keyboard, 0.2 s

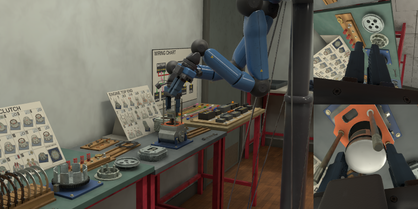R 85 379 2102, 0 100 0, 59 0 -81, 63. L 70 234 1721, -52 85 -6, 48 24 -84, 12. Base. Camera 1349, 0 17 99, 100 0 0

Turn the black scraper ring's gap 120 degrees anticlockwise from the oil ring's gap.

R> z5
